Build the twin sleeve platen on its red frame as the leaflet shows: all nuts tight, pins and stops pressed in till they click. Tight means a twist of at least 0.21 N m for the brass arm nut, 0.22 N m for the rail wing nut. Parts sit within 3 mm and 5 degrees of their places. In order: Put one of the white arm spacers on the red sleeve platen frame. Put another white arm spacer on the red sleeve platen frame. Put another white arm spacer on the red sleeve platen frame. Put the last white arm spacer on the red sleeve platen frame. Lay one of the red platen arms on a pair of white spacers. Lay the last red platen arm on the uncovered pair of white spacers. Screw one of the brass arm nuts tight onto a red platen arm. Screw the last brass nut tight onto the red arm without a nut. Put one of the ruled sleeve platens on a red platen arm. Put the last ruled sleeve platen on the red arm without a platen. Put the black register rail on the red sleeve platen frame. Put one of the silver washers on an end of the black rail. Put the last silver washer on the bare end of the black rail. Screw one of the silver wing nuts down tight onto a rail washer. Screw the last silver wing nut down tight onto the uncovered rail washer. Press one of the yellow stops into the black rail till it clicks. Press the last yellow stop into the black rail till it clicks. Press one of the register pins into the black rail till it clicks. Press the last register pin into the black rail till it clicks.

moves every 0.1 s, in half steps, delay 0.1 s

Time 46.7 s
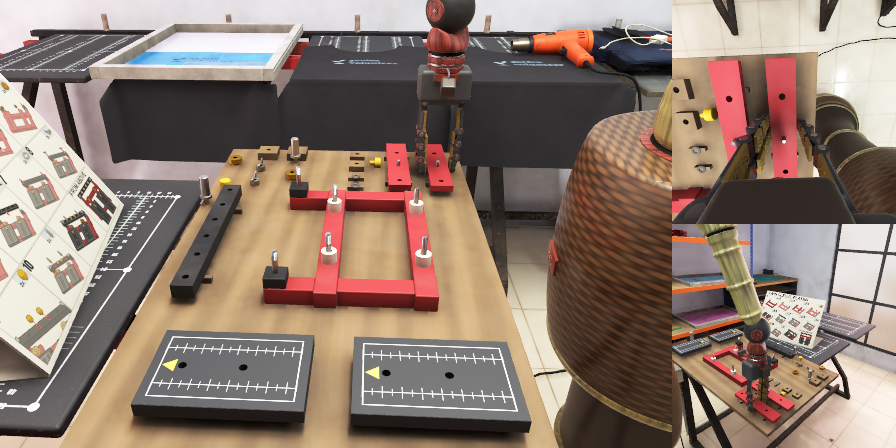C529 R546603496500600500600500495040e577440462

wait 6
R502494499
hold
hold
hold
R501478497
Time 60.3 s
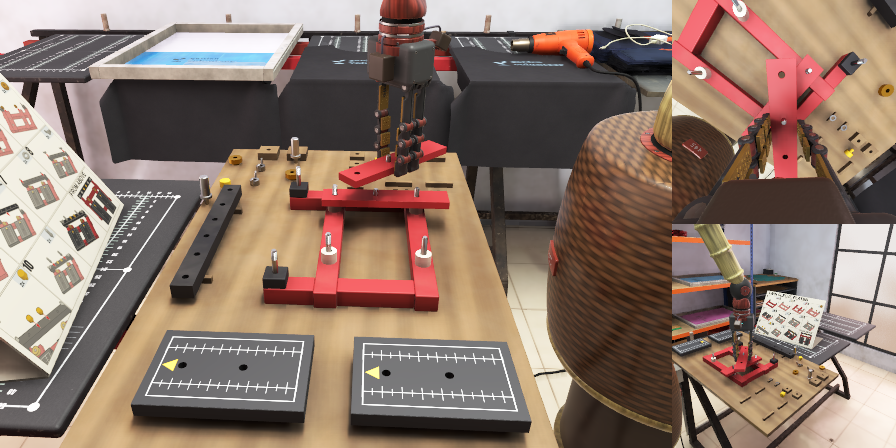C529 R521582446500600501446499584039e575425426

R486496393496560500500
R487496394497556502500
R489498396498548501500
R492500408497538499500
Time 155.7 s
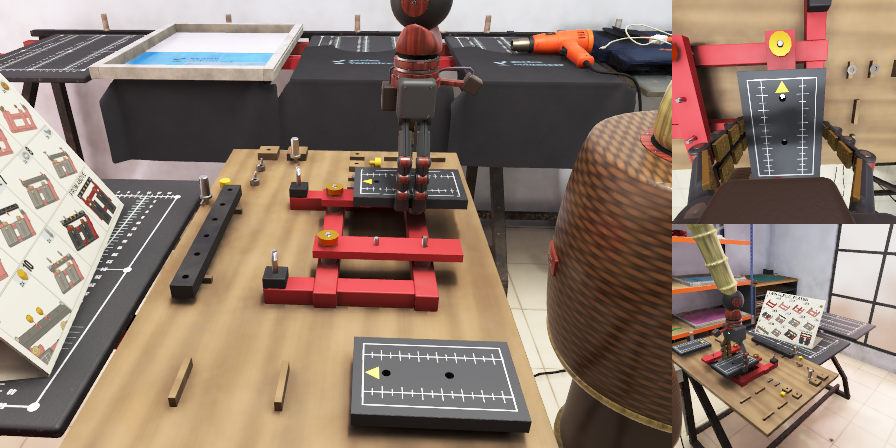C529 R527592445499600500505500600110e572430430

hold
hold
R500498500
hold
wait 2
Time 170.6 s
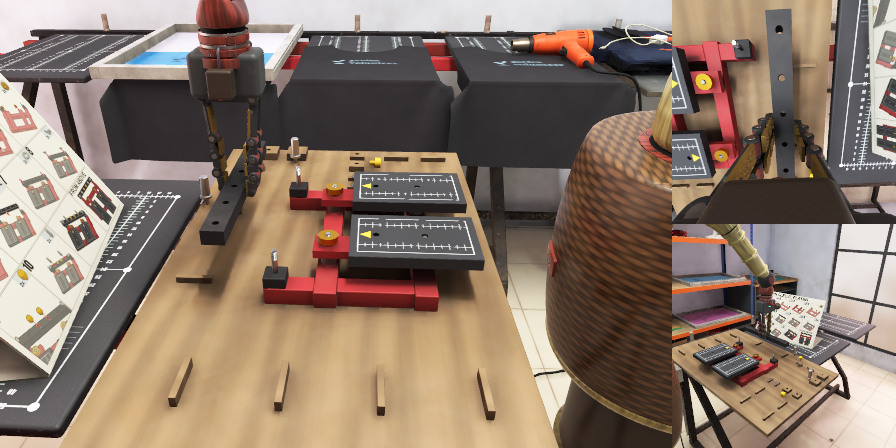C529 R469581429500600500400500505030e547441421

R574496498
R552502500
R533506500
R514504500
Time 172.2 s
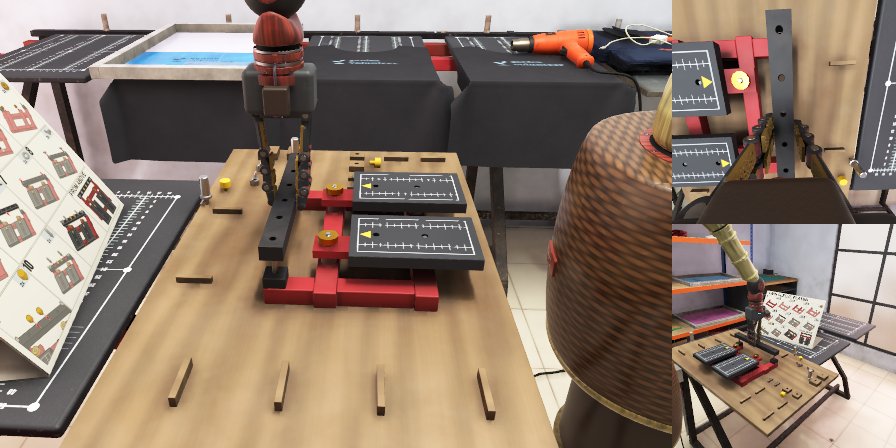C529 R481586429501600500400501505030e551440421

hold
hold
R504510502
R504526502
R504532502
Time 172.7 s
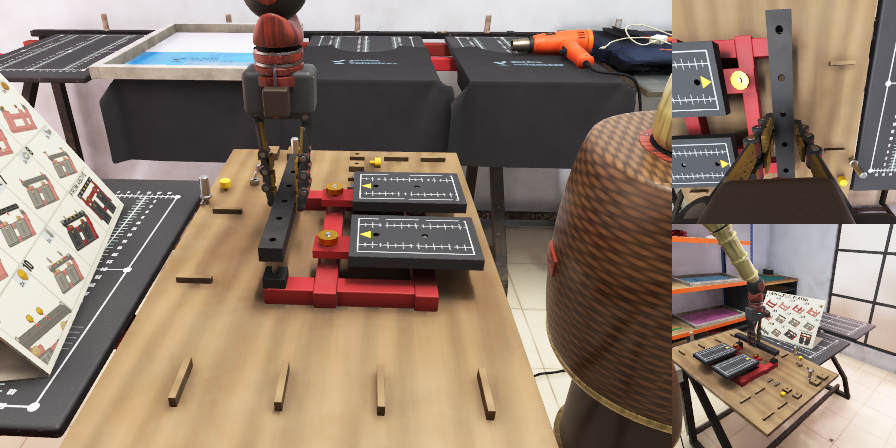C529 R481588429501600500400501505030e549441421

R501526502500500500510
R503514501498500501509
hold
hold
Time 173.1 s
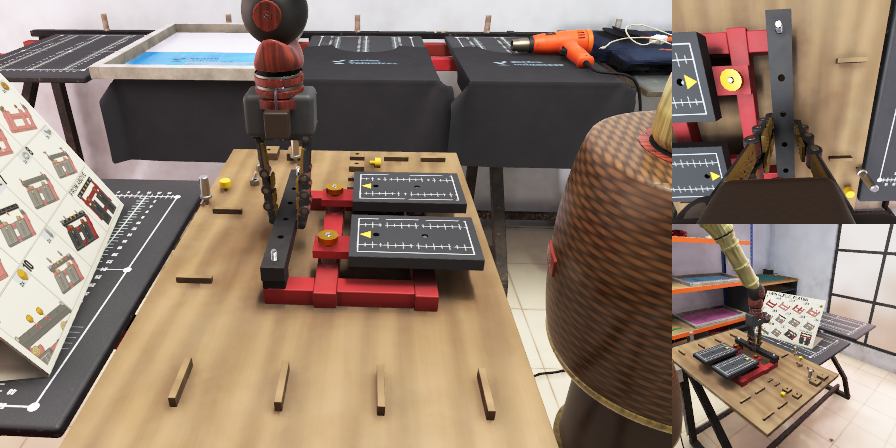C529 R481594429500600499400500505030e547444421

R503496501500500500500
hold
hold
hold
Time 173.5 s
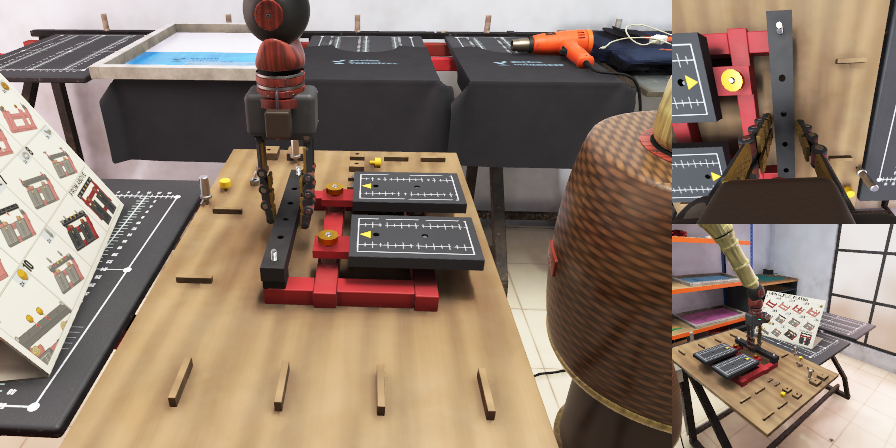C529 R481594429500600500400500505039e547444421

hold
hold
hold
R504480502
R502460503500500500489
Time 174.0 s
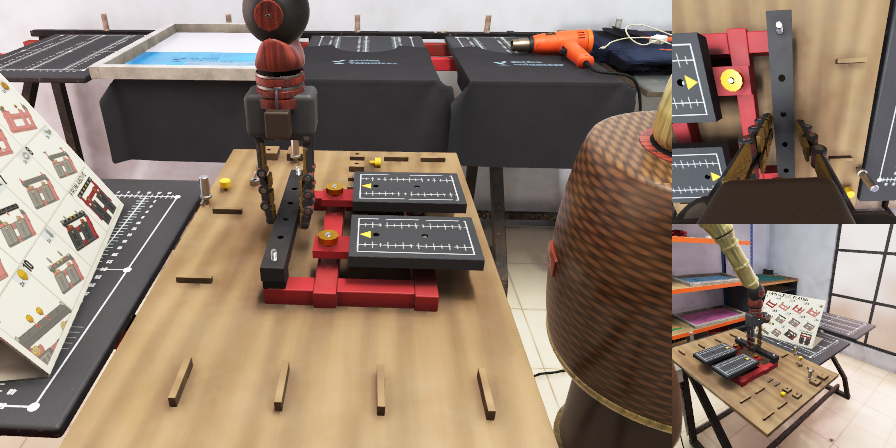C529 R481593429501600500400501505039e548443421

R504434507
R512424519500506500500
R525438551500524500500
R538466582500544500500
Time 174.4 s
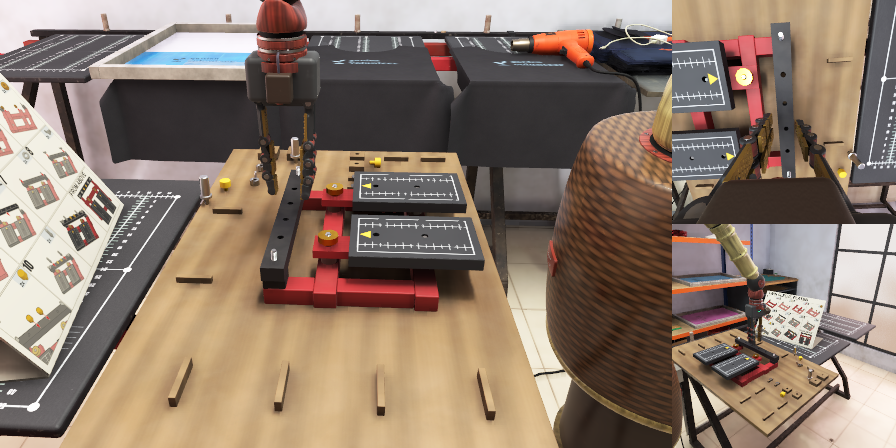C529 R483579433500600500401500512029e556435423

R546490599499558498500
R544496600500568500500
R545498597502574499500
R546496594502576499500
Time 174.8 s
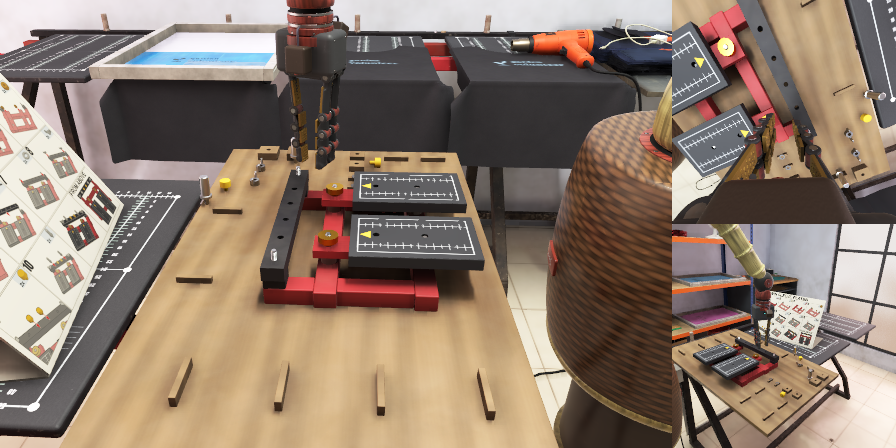C529 R492578454499600499417500556028e561433432

R544496593502576499500
R544498593502576499500
R544504593502576499500
R544514593502574499500
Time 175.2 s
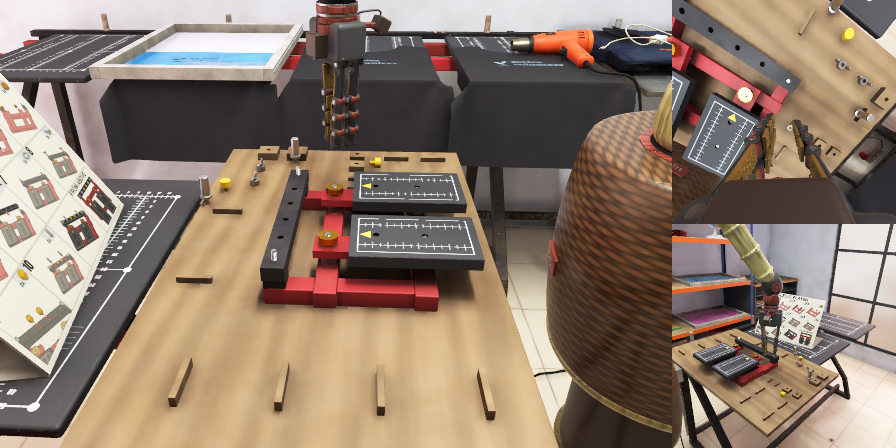C529 R501578473499600499460500591028e565433441

R540536581502568499500
R532558565502558499500
R519570538502540499500
R510570515502524499500
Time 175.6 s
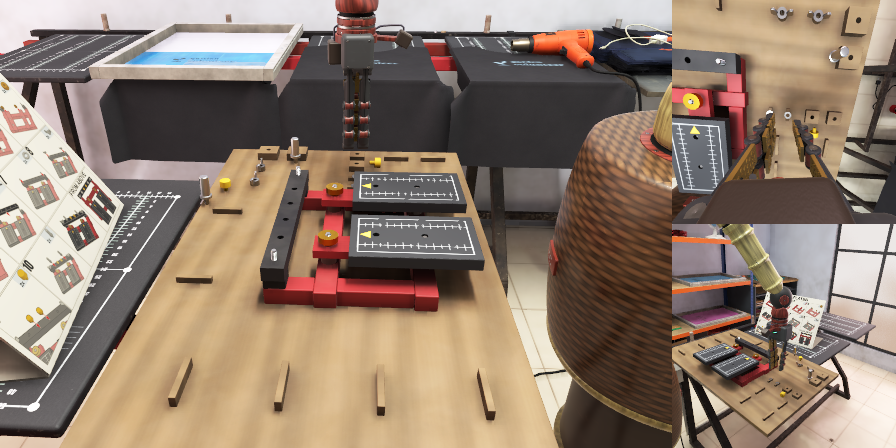C529 R507589487500600499500501600028e563440451

R503554501503512501500
R502536496
R502514496
hold
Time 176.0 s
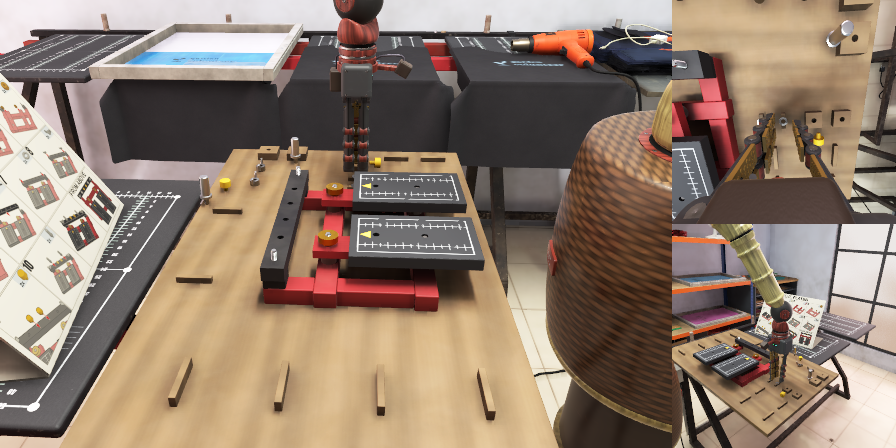C529 R507598488500600500506500600028e559445454

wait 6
R501496497
hold
hold
hold
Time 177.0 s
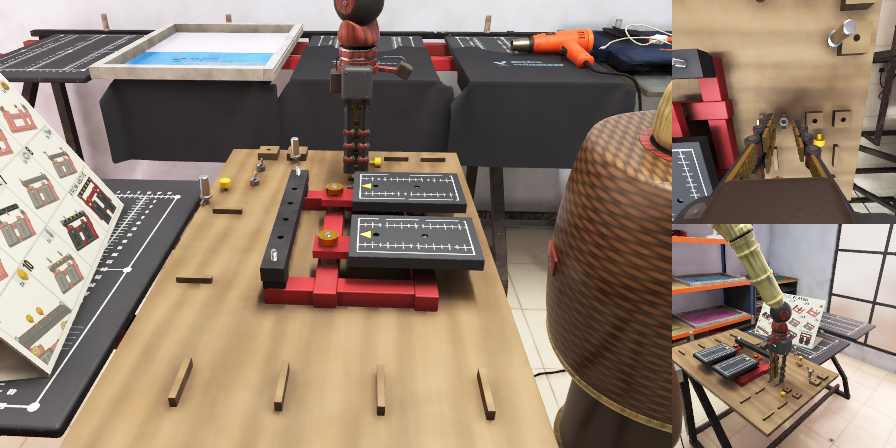C529 R507598488500600500505500600028e559445454

R502508499
R502520499500500500482
R502524496
R501518497
R502510499
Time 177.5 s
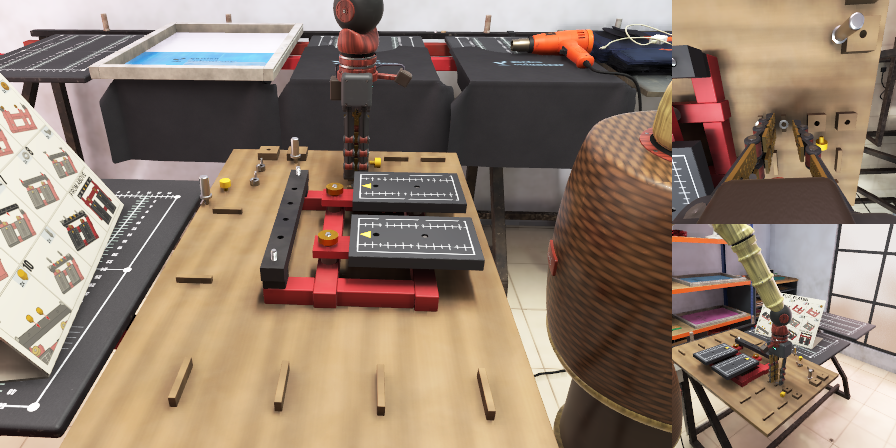C529 R507603488500600500506500600028e557448455

hold
hold
hold
hold
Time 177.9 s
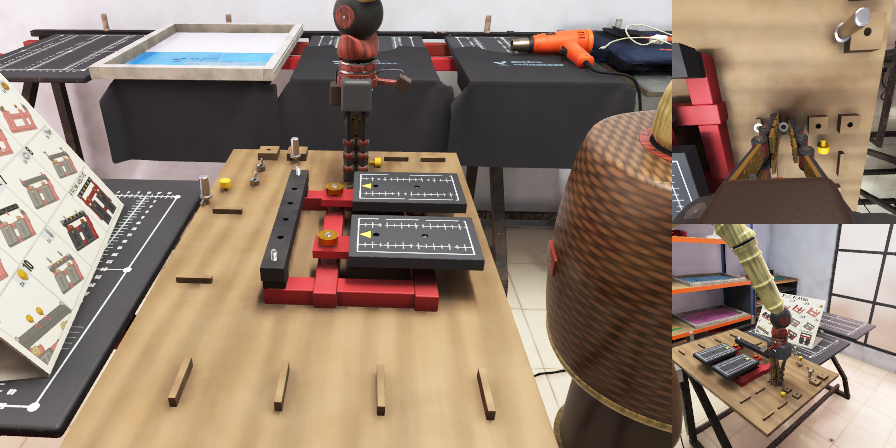C529 R507604488500600500505500600014e557448455

hold
hold
R501480497
R501460497
R502432499
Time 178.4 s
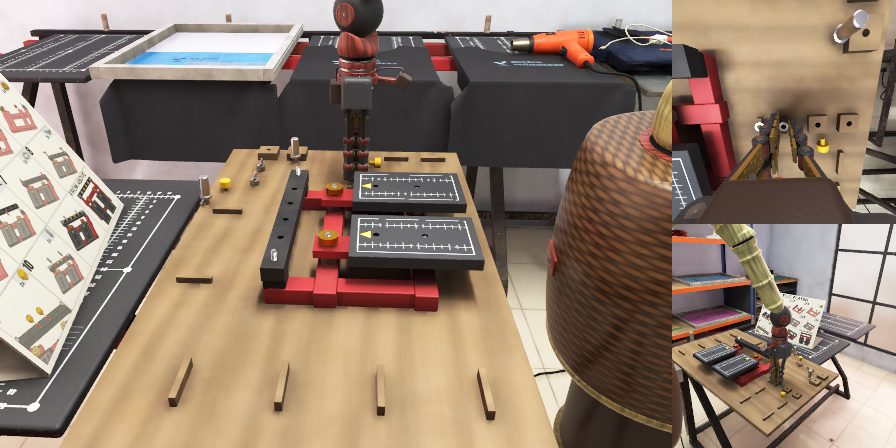C529 R507600488500600500505500600014e559446454

R501414494
R494406475
R486416452
R476440425499498498500
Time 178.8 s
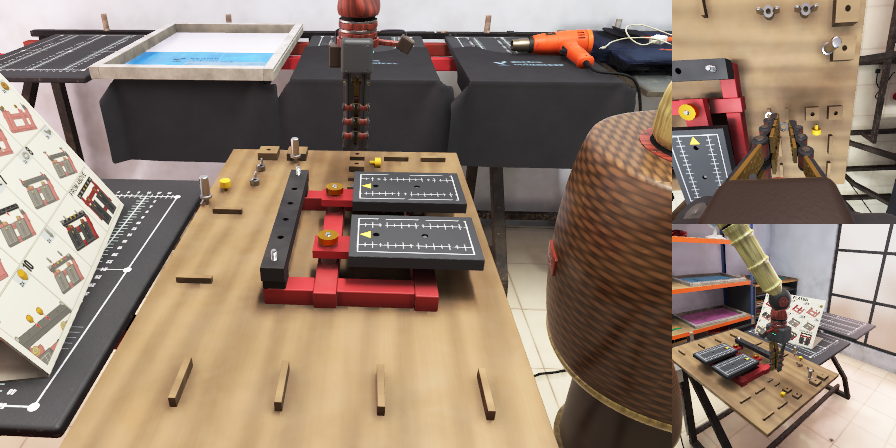C529 R506583483499600500506500600014e566435446

R472464407
R470484396
R470494393
R470498393
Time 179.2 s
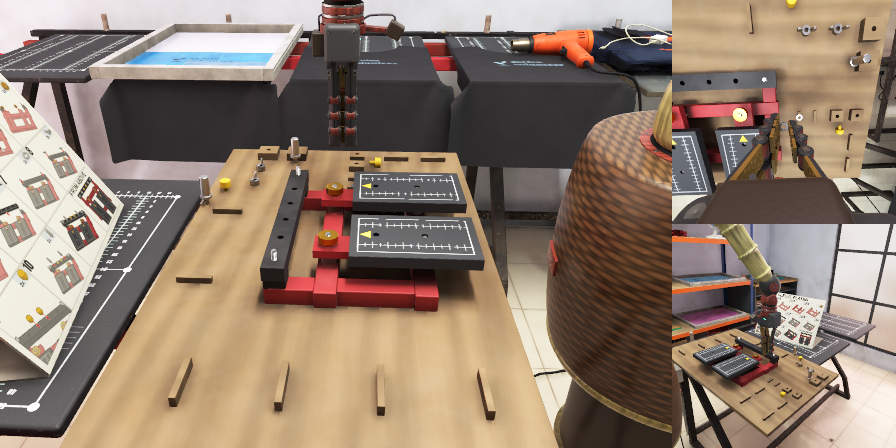C529 R499578463500600501505499600014e565432436

R469498394498498501500
R470498396
R470498396
R471498395
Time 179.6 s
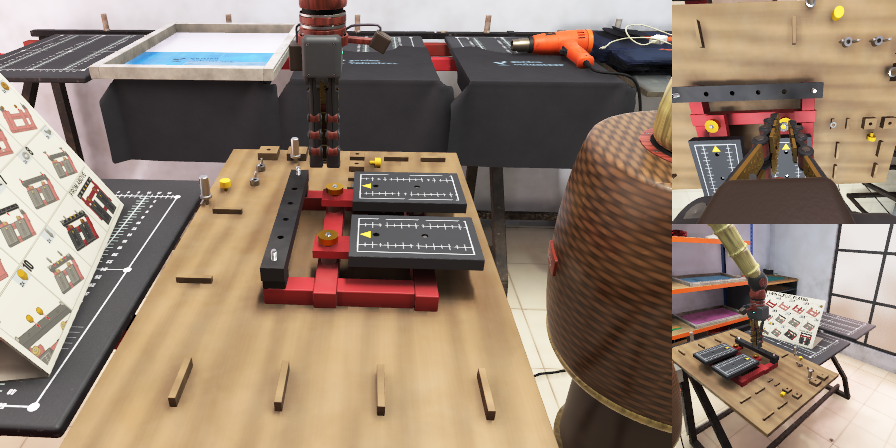C529 R493578441500600501504499600014e562432425

R470498396
R470498396
R470498396498498501500
R471498398
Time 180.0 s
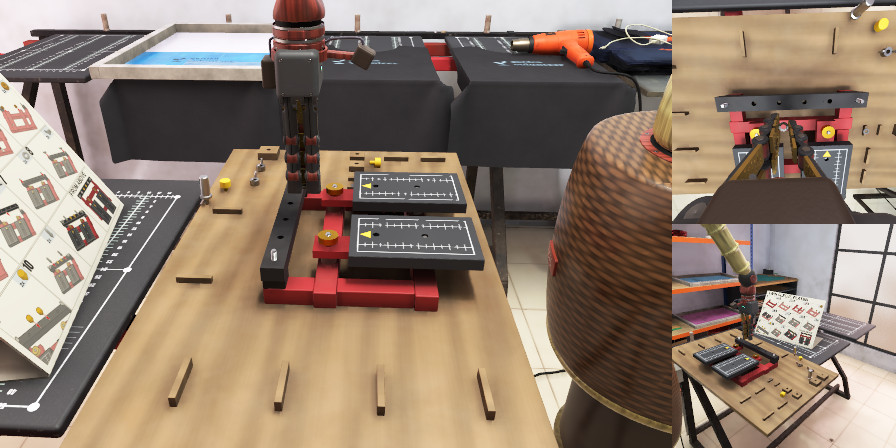C529 R486578419500600501504499600014e558433415

R471500402
R473500413
R478502428
R486506452
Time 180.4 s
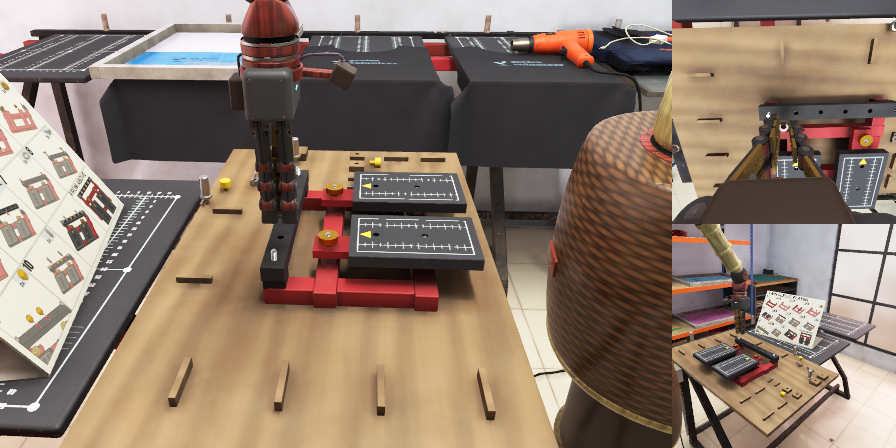C529 R480579400500600501503499600014e555436407

R493508471
R498506489
hold
R503498501498500501500
